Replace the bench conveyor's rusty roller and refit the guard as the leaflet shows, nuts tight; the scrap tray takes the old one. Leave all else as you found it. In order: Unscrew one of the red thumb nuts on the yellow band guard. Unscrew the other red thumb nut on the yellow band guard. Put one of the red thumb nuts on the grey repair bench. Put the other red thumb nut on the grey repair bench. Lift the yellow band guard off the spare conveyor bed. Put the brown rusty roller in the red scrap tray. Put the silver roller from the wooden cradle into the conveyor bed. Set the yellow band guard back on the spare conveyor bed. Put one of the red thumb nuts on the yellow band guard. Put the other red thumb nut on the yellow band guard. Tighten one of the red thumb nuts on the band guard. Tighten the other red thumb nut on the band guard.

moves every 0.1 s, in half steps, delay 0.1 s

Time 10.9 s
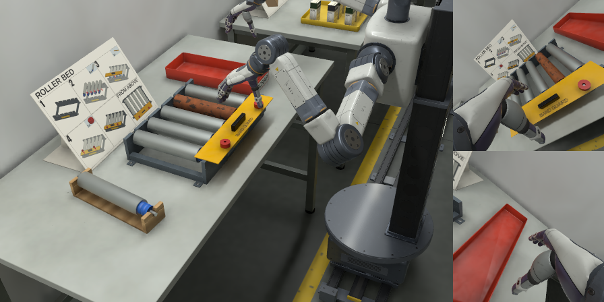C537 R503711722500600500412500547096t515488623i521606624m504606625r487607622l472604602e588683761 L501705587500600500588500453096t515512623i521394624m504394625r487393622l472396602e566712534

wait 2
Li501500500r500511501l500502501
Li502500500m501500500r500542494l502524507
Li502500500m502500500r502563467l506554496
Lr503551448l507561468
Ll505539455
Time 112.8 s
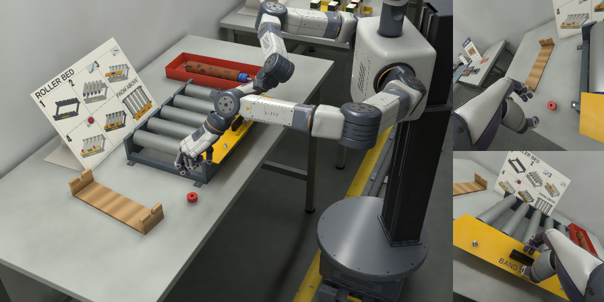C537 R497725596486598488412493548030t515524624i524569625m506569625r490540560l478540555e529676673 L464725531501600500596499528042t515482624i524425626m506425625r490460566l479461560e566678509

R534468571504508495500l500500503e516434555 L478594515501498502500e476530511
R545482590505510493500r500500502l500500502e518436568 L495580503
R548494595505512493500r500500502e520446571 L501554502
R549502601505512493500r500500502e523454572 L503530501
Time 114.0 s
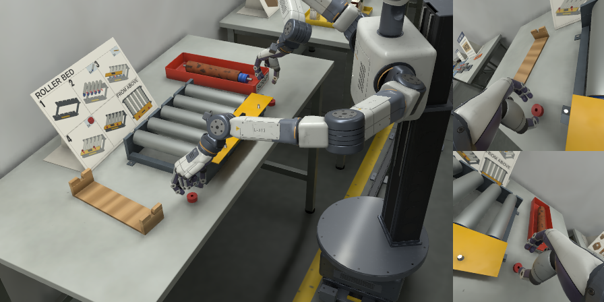C537 R525724653498600499425500566042t515519624i523575625m506575625r490540566l478540559e544652714 L461742533500600500596500529042t515482624i524425626m506425625r490460566l479461560e562684510

R511588524
R504580507e474532487
R500556500
R500528500 L500500500
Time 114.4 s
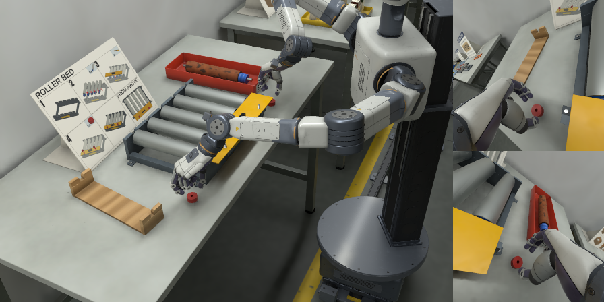C537 R527741658500600500427500568042t515519624i523575625m506575625r490540566l478540559e541660717 L461743533500600500596500529042t515482624i524425626m506425625r490460566l479461560e562684510

hold
hold
hold
hold
hold
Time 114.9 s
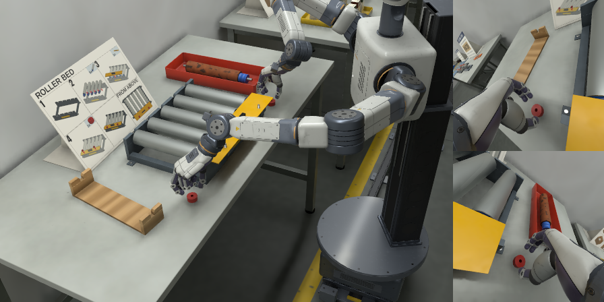C537 R527743658500600500427500568042t515519624i523575625m506575625r490540566l478540559e539661716 L461743533500600500596500529042t515482624i524425626m506425625r490460566l479461560e562684510

R500512500 L501512497
R500526500 L501526497
R500530500 L501532497
R500530500 L501530497
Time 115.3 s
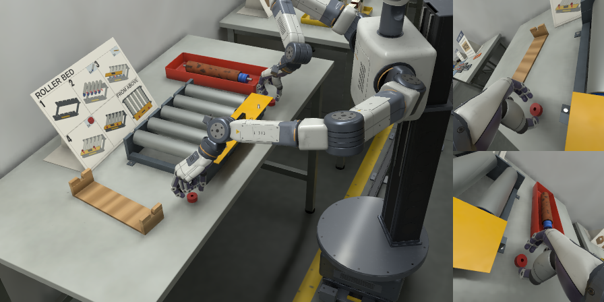C537 R527747658500600500427500568042t515519624i523575625m506575625r490540566l478540559e538664715 L461747532500600500596500529042t515482624i524425626m506425625r490460566l479461560e562686510

R500526500 L502524499
R500522500 L502522499
R500512500 L500514500
R500504500
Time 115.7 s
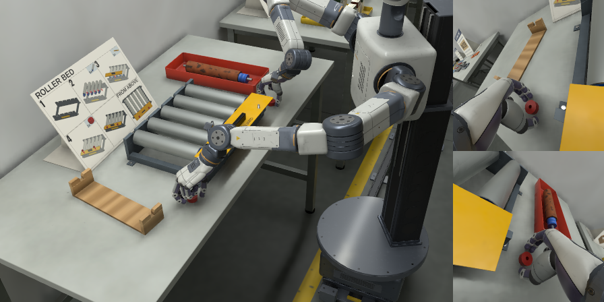C537 R527751658500600500427500568042t515519624i523575625m506575625r490540566l478540559e536667713 L461751532500600500596500529042t515482624i524425626m506425625r490460566l479461560e562688510

hold
Rt500506500i500495500m500494500 Lt500494500i500506500m500505500
Rt501504500i500499500m500498500 L500500500t500490500
Rt502521495i499490498m500490497r500500498l501500499 Lt500495500i500506500m500505500
Rt500503500i500496500m500495500r500500501l501499500 Lt500496500i500506500m500505500
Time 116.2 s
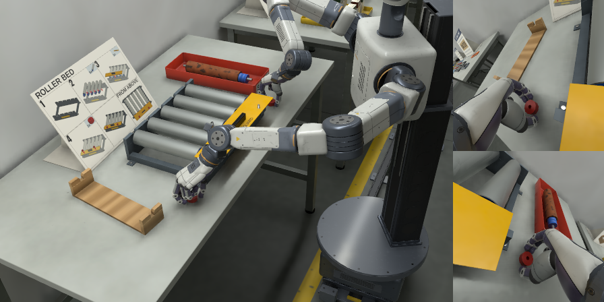C537 R527752658500600500427500568034t515523624i523573625m506572625r490540566l478540559e536667713 L461751532500600500596500529031t515475624i524430626m506429625r490460566l479461560e562688510

Rt500501501r500500501 Lt500497500m500505500
Rt500510498i500495500m500495499r499500500 Lt501483495i499509497m500508497r500499499l500500499
Rt503532487i499486496m499487494r500500497l500500498 Lt503471489i498514495m500512494r500500497l500500497
Rt505541479i498481493m499482491l501500497
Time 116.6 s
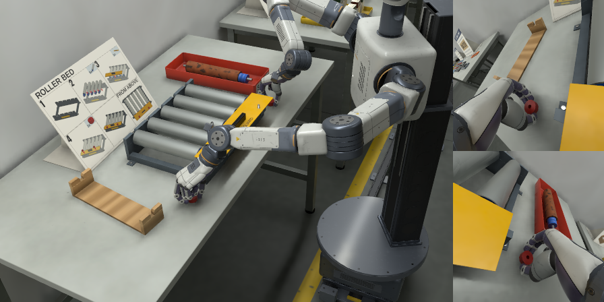C537 R527751658500600500427500568026t515527624i523569625m506568625r490540566l479539559e536667713 L461751532500600500596500529025t515474624i524433626m506434625r490460566l479461560e562688510

Rt505539480m499481491r500500497 Lt503472490i498516495m499513495r500500497l501500497
Rt505540479i497477492m499478490r500500497l501501497 Lr500500497l501499497
Ri497476492m499477490r500500497 Lt503474490
Rt504537481i497478492m500478491r500500497l500500498 Lt503476492i497514496m500511496r500500497l500500498
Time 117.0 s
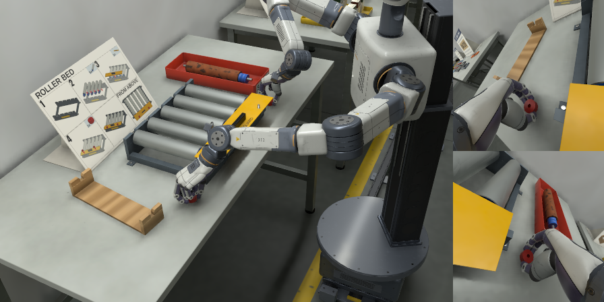C537 R527752658500600500427500568022t516532623i524569625m505568624r490540562l479539556e536667713 L461751532500600500596500529023t515471624i525433625m505434624r491460562l479461556e562688510

Rt504535483i497480493m502481492r500500497l500500498 Lt502479494i497512497m501509497r500500497l500500498
R500496500t503531487i497483495m502484494l500500498 L500496500t502482495i498511498m501507498l500500498
R500478500t503528489i497485496m501485494r500501498l500501498 L500478500t502484496i498510498r499499498l500499498
R500452500t502526490i497486496m500486495r500501498 L500454500t502486496i499509497m500506498
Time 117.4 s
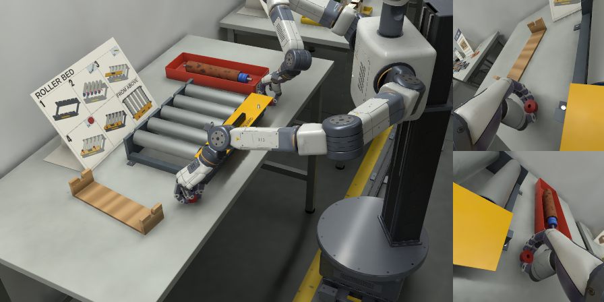C537 R527751658500600500427500568022t516531623i525568625m506568625r490540559l479540553e537666714 L461751532500600500596500529024t515472624i524433626m506434625r491460558l479460553e562687510

R500422500t502523491i497488496m500488495l500501499 L501434502t501488497i499508498m500505499l500499499e505470501
R501404497t502521493i498489497m500489496r500501499l500501499 L503426501t501490497i499507498m500504499r500499499l500499499e504468502
R496398486500498500500t502520493 L502422503t501489497e505466504
R489406474499494498500t502522492i498488497m500488495r499501499l500501499 L504424507500498500500r500499499
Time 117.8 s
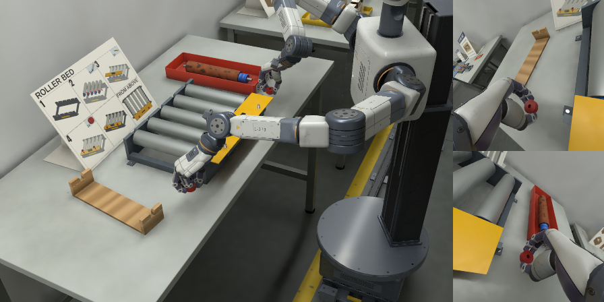C537 R527736658500600500427500568023t516530623i524568625m506568625r490541557l478541552e542659717 L461739532500600500596500529024t515472624i524433626m506433625r490459557l478459552e563682510

R489440474500482500500t502523492r499501499 L511432515500496500500t502486497i498508498m500506498r500498499
R492470479500468500500t502526490i498486496m500486495r499501499 L519440526500492500500t502484495i498510497m500507497
R493488483500462500500t502529488i498485495m500485494r500502499e510498517 L524456534499484498500
R493490483500460500500 L527472540499478498500t502484496
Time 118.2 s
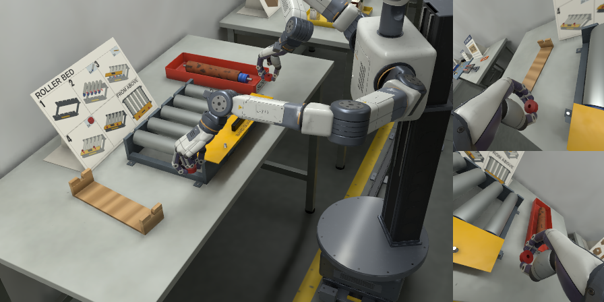C537 R526722653500600500416500555023t516530623i524568625m505568625r490542556l478542551e546653719 L464723536500600500594500534024t515472624i524433626m506434625r490457556l478458551e564675511

R493490481500460500500r500501500 L530486543500474500500t502482494i499511497m499507497
R492492479500460500500 L534492547500472500500t503476492i498513496m499510496
R491494477500462500500 L539494551499472498500t503473491i498514496m499511496e492476518
R490496475498462501500 L540496553499474498500t503472489i497516495m500512495e491474521
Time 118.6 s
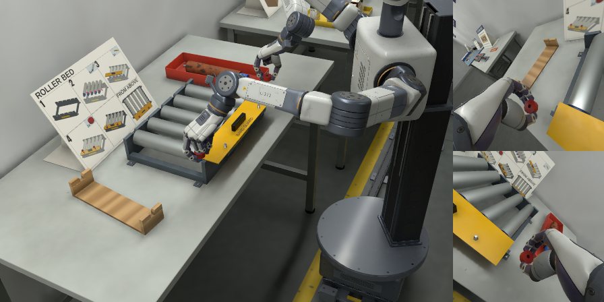C537 R524720648500600501404500528023t516530623i524568625m505567625r490543556l478542551e547655723 L471720546500600500586500552023t515472624i524433625m506434625r490457556l478458551e563670514

R491498473498462501500t502528489i498486496 L540496553500474500500t503472490e488478523
R491498473500462500500 L539498556502474499500t503474491i498515496m500511496e485480525
R490498471500460500500t502527490m501486495 L539498556502474499500t502476491m500510496
R488498472498460501500t502526490m501487495 L540498553499474498500t502478493i498513496m500509497
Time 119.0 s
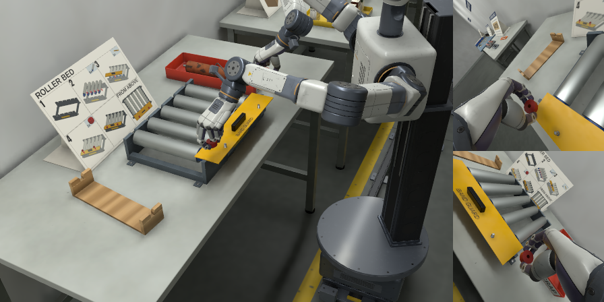C537 R522720643500600501400500504023t516530623i524568625m505567625r490543556l478542551e547657725 L479719556499600500576500565023t515472624i524433626m506434625r490457556l478458551e561667518

R489500474498460501500t502525491i497487496 L534498547499476498500t502481494i498511496m500507497
R491500473499462498500t502524491 L526498538499482498500t502484495i498510497m500506498
R490498471499462498500i498488496m500488495 L515500519499490498500t501488497i499508498m500504499
R490498471500462500500e497512506 Lt501489497
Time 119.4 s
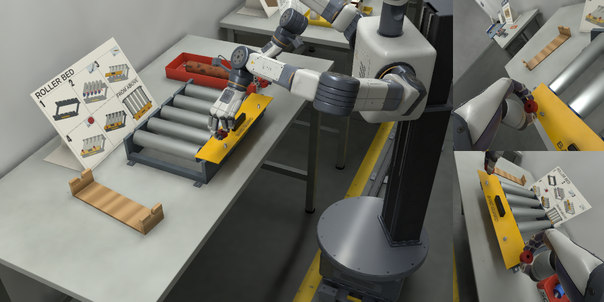C537 R520719637500600500403500474023t516530624i523568625m506568625r490543556l478542551e546661727 L486718566500600499563501577023t515472624i524433625m506434625r490457556l478458551e558664523

R490498471498462501500e498512504 L499500498502500499500t501486496i498509497m500506498
R490500471498460501500t502526490i497487496m499486495 Lt502485496
R491500473500460500500t502528489i497486496 L500500500t502483495i498510497m500507497
R489498474500462500500 Lt502481494i498512497m500508497
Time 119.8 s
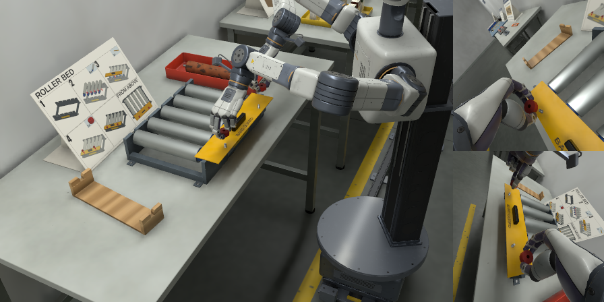C537 R518719630500600500417500444023t516530624i524568625m506568625r490543556l478542551e544665727 L487718567500600500562500578024t515472624i524433625m506434625r490457556l478458551e557664524

R490498471500462500500 Lt502479493i498513497m500509497
R490498471498462501500 Lt502478493
R491500473497462499500 L500500500
R490500475499464498500 Lt502479493
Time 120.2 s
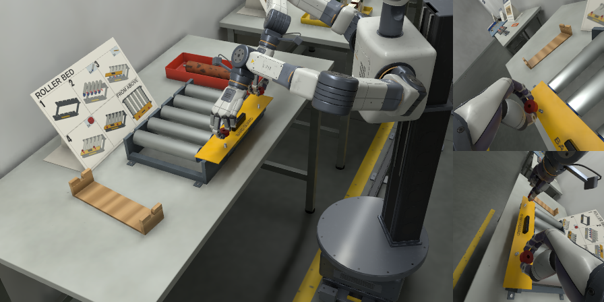C537 R516719625500600500434500425023t515530623i523568625m506568625r490543556l478542551e541668726 L487719567500600500562500578023t515472624i524433626m506434625r490457556l478458551e557664524

R493498481500472500500 Lt502481494i498512496m500508497
R495500487500480500500 Lt502482495i499511497
R498500492498490501500 Lt501483495m500507498
hold
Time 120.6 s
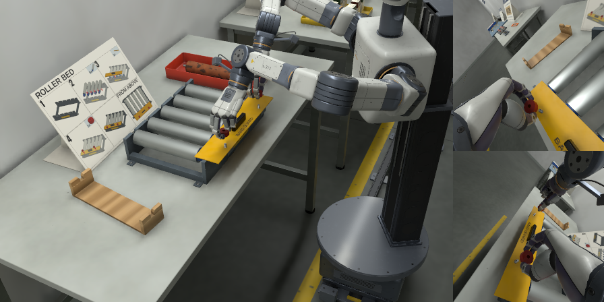C537 R514719620500600500451500413023t515530623i523568625m506568625r490543556l478542551e539672724 L487719567500600500562500578023t515472624i524433625m506434625r490457556l478458551e557664524

Li498510497m500506498
Lt502484496
Rt502527490m501486494 L500502500t502485496
R501512502e501496497 L501514502i498509498
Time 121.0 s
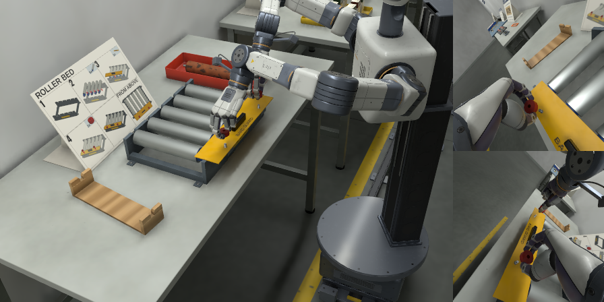C537 R514719620500600500452500412023t515530623i523568625m506568625r490543556l478542551e538672724 L487719567500600500562500578024t515472624i524433625m506434625r490457556l478458551e557664524

R502526503 L501526502
R503530505 L501530502
R502528503502500499500 L501526502
R503522501 L500520500
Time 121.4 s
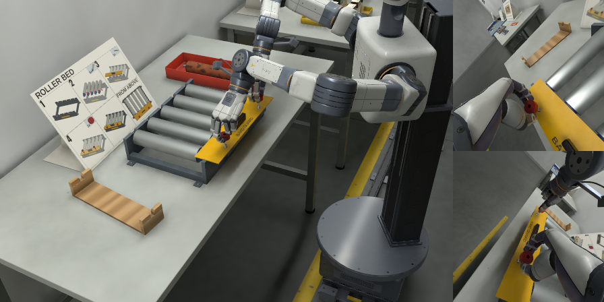C537 R515724621500600500452500412023t515529624i523567625m507568625r490543556l478542551e538674724 L487724567500600500562500578024t515472624i524433626m506434625r490457556l478458551e556666524

R502516499 L502518499
R500516500 L502518499t502486496m500505498e500500500
R500514500t503526490i498487496m499487495 L500514500
R500508500 L499506503
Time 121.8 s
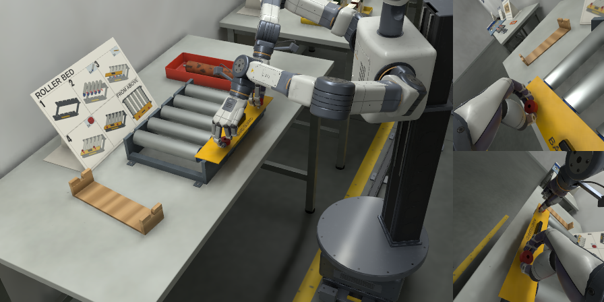C537 R515728621500600500452501412023t515530624i523568625m507568625r490543556l478542551e538675724 L487728567500600500562500578024t515472624i524433626m506434625r490457556l478458551e556667524

L500504500
Lt501484496i499510497m500506498
Lt502481494i498512496m500508497
Rt503527489 Lt502478493i498513496m500509497
Lt502480494i498512497m500508498
R500502500500518500500t504532486i498484495m500484493 L500500500500518500500t502477492i498514496m500509497
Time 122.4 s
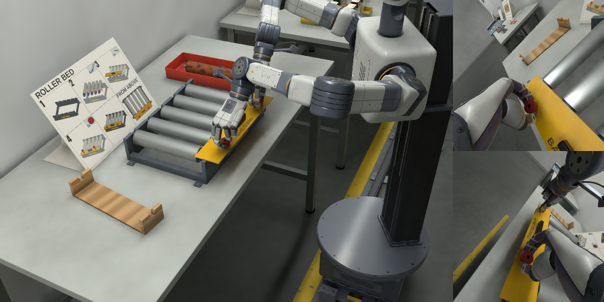C537 R515728621500600500452500412023t515530624i523567625m506568625r490543556l478542551e538675724 L487728567500600500562500578023t515472624i524433625m506434625r490457556l478458551e556667524

R500502500500552500500t504534485i497483495m500483493e497482483 L502502499500552500500t502475491i498515495m500510496
R502502499500578500500 L502502499500578500500t503471489i498517494m500512495
R501502497502592499500 L502502499502592499500t502475491i498515495m500511496e554524434
R499502498502600499500t504533486 L502502499502600499500t503471489i497517494m500512495
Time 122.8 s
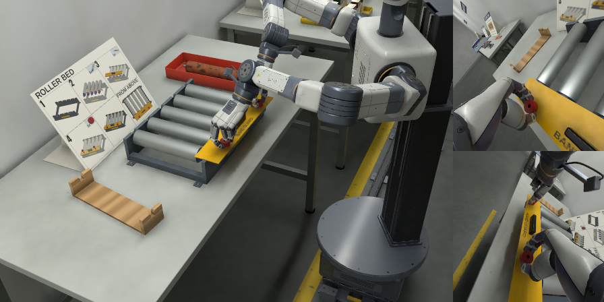C537 R515728621500600500427500432023t516530624i523568625m506568625r490543556l478542551e537672721 L487728567500600499584500554023t515471624i524433625m506434625r490457556l478458551e561669517

R499502498503600501500 L502502499501600502500
R499502498503594501500 L502502499501594502500t502472490i497517495
R500502500502588499500t503532486i498484495m500485494 L502502499502588499500t502474490e526528473
R498502501500588500500 L502502499502588499500t502475491i498517495m500512496
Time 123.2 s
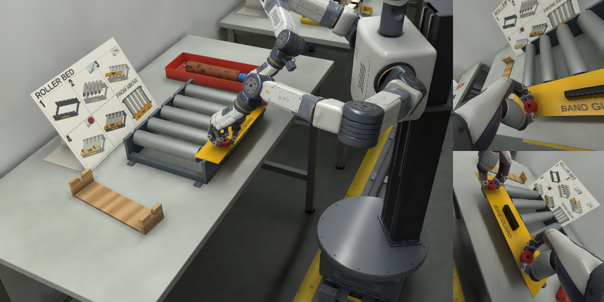C537 R515728620500600500400500497023t516530624i523567625m506567625r490543556l478542551e534664703 L487728567500600499599500486023t516471624i524433625m506434625r490457556l478458551e571676505

R497502499502586499500t503531487i498485495 L500502500502586499500t502478492i498516495m500511496
R499502498502588499500e501486418 L500502500500588500500e479556500
R498502501502592499500e515468418 L500502500500594500500t501480493i498515495m501510496e463574512
R498502501502598499500e520470419 L501502497502598499500i498514496
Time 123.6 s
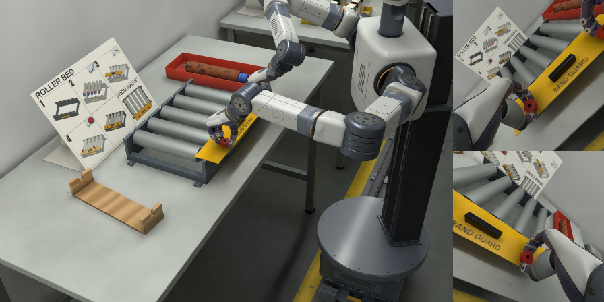C537 R515728620500600499423500564023t516529624i523567625m507567625r490543556l478542551e534659682 L487728567499600499564500424023t515471624i524433625m505433625r490457556l478458551e568689505

R497502499500606500500e503508433 L501502497501606497500
R497502499499608498500t501518494i499492498m500492497e478558457 L500502500499608498500t501489497i498508498m500506498
R498502501499610498500t500502500i500499500m500499500 L498502501499610498500t501500500i500501500m499502500
R498502501501570497500t500498500i500502500m500502500 L500502500499570498500t502502500i500498500m499499500
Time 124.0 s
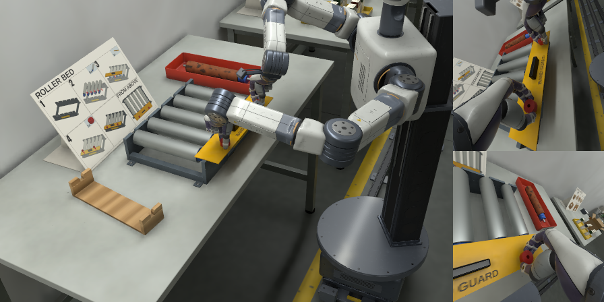C537 R515728620500600499491501600024t515529624i523567625m507567625r490543556l478542551e533665671 L486728567499600500492500400024t514471624i524432625m506432625r490457556l478458551e554693517

R498502501501484497500t501497500i500504500m500504500 L502502499499484498500t501504500i500496500m500496500
R500502500500418500500t502497500i500505500m500504500e509470523 L503500498499418498500t500506500i500494500m500494500r500501502l500501501
R502498499498394501500i500502500m500503500e530428529 L503498501500394500500t500506500i499495500r500502504
R501498502500394500500i500499500m501500500e534426538 L502498503500392500500t500503500i499498500m500498500r500501503l500502505
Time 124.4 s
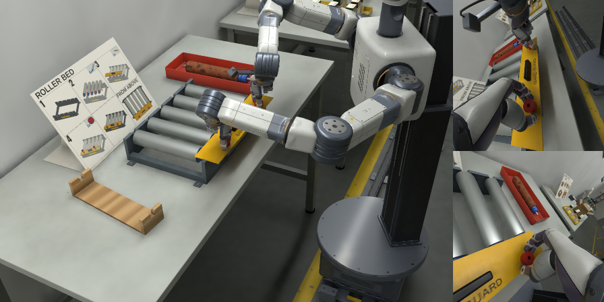C537 R514729620500600500472500596032t516525624i524572625m507572625r490543556l478542551e535659674 L487729566501600500511500401034t515477624i524427626m506428625r490458557l478459552e561693510

R500500504500400500500t500497500i500499500m500499500r500498503l500499503 L502498503501398502500i500501500m501500500r500501506l500501504
R499500503500406500500t499497500m499500500r500499503e499494570 L499498503501404502500i500502500r500501505
R498500501500410500500i500501500m499500500 L497498502501408502500r500501505l501500502
R500500500500412500500m500501500r500500502l500500502 L499498503501412502500r500500502
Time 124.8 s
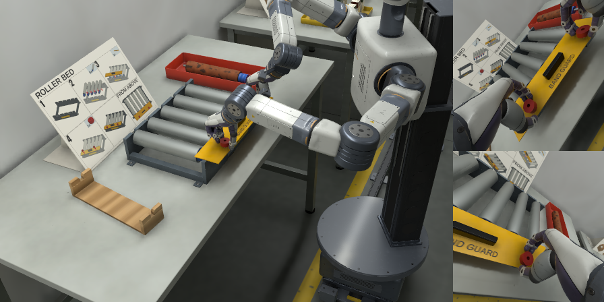C537 R514728620500600500419500559034t516522624i523571625m507571625r490542558l478541553e537654684 L487729567501600500569499428037t515479624i524427626m506427625r490459563l478460556e569689504

R502500499500410500500l501498503 L501498502500410500500r500500502l500500502
R501500502500408500500r500497504l501498504 L501500502500408500500l500500502e479488516
R499500503499406498500r500498504l501499504 L498500501500404500500
R498502501499402498500i500501500 L498502501500398500500
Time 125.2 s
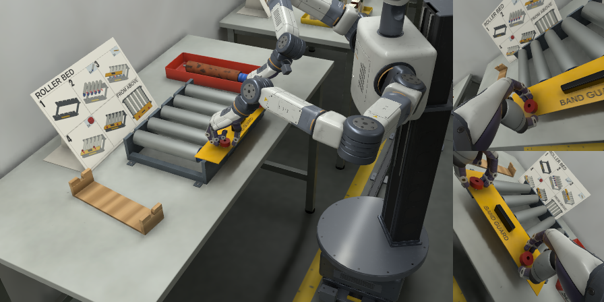C537 R514728620500600501400500496036t515521624i523571625m507572625r490541561l478539556e537657702 L487728567500600500599500486036t515479624i524428626m507427625r490460566l478460558e570685504

R498502501499400498500t500505500i500497500m500496500r500500503l500500502e514536584 L498500501497398499500t500496501i500506500m500505500l501500501
R498500501497406499500e516530567 L498500501497404499500
R498498501497416499500m500496500 L500498500499414498500t500496500i500506500m500505500
R497500499497450499500t500499500i500497500m500496500 L500500500499448498500i500504500m500505500
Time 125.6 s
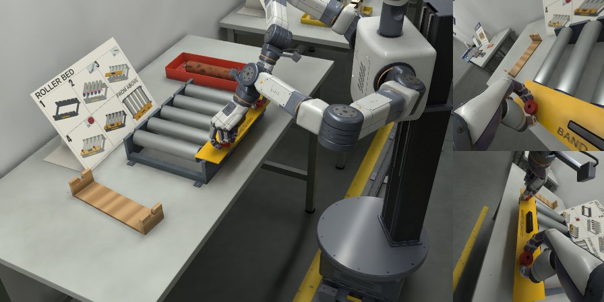C537 R514728620500600501433501425029t515525624i523569625m507569625r490540565l478539559e539666721 L487728567499600500579500561029t515476625i524433626m507431625r490460566l479461559e556681517

R497500499499512498500t500499500i500501500m500499500 L500502500499510498500t502482495i499509497m499507497r500500499l500500499
R499500498500562500500t501518496i499493499m499493498r500501499l501500499e490492475 L502502499499560498500t504465486i498517494m499515493r500500497l500500497
R502500496500586500500t504537485i498484495m499485493r500500497l501500497e481494455 L503500498500586500500t504464486
R501500497500598500500t507549473i497476491m499478489 L502500499500598500500t503465485i497518493m500515493r500500497
